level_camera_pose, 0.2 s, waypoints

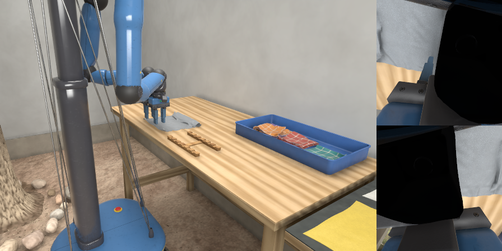R -140 434 1334, 0 100 0, 83 0 55, 31. L -201 436 1431, 0 100 1, -83 1 -56, 30. Base. Camera 478, 0 32 95, 100 -1 0
R465608583500600500583500555031 L450609608500600501417501444030 B500500500

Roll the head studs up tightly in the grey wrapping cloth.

R465611583501600500583500555031 L450611608501600501417501445030
